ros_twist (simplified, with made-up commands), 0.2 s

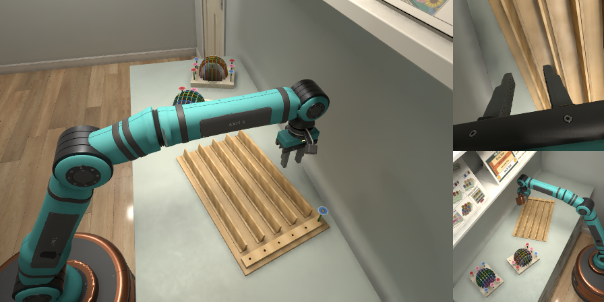R 894 158 156, 0 0 -100, -95 -31 0, 40. Base. Camera 636 -415 792, 7 70 -71, 100 -8 2

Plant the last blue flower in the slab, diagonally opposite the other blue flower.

twist: {linear: {x: 0.125, y: -0.213, z: -0.006}, angular: {x: 0.00, y: 0.00, z: 0.22}}
gripper: {position: 0.040}
cmd_vel: {linear: {x: 0.000, y: 0.000}, angular: {z: 0.00}}
